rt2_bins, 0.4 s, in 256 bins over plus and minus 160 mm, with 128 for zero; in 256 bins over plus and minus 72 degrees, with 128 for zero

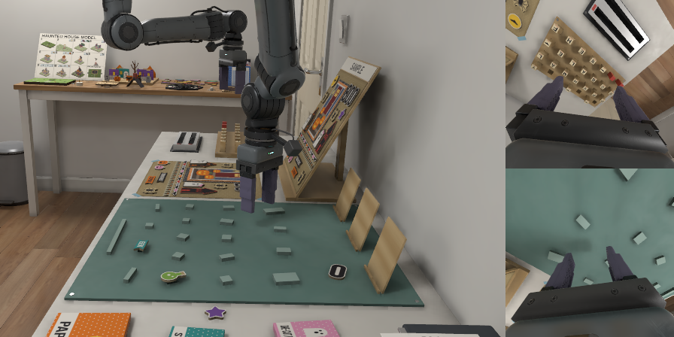R 147 -363 855, 0 0 -100, -93 -36 0, 60. L 430 259 993, 0 0 -100, 0 100 0, 94. Base. Camera -387 -1173 1214, 52 81 -29, 85 -53 4

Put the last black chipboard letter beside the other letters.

0 132 43 128 128 128 155 92 128 128 128 128 128 128 0 128 128 128
